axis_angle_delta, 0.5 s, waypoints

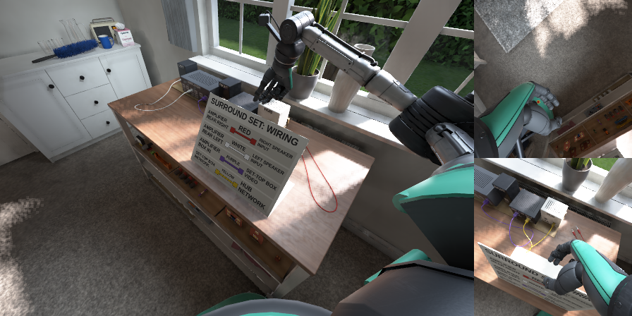R 584 -336 314, 10 55 -83, 39 -79 -47, 33, tips 15 23 125, 24 71 126, 6 71 125, -10 41 66, -21 39 60. L 467 314 333, 32 -59 -74, 26 -70 66, 22, tips 15 -28 125, 24 -65 126, 6 -65 126, -10 -40 66, -21 -39 59. Base. Head -24 44. Camera 98 -33 620, 63 -29 -72, -40 -92 2

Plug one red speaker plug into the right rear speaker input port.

right position: -0.5 -3.5 1.3; rotation: -0.59 0.21 -0.78 5.8; thumb: 0.0 0.0 0.0; index: 0.0 -0.1 0.0; middle: 0.0 -0.1 0.0; ring: 0.0 0.0 0.0; little: 0.0 0.0 0.0
left position: 0.0 0.0 0.0; gripper: 2.3; thumb: 0.0 0.1 0.0; index: 0.0 0.0 0.0; middle: 0.0 0.0 0.0; ring: 0.0 0.0 0.0; little: 0.0 0.0 0.0
base: 0.0 0.0 0.0
